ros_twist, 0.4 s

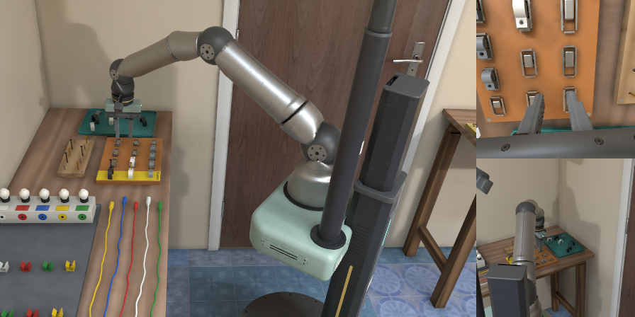R 695 54 64, 3 1 -100, 77 63 2, 30. Base. Camera -283 1067 866, 40 -75 -53, -85 -52 8

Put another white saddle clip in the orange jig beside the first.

twist: {linear: {x: 0.160, y: -0.104, z: 0.003}, angular: {x: -0.48, y: -0.40, z: 0.08}}
gripper: {position: 0.030}
cmd_vel: {linear: {x: 0.000, y: 0.000}, angular: {z: 0.000}}
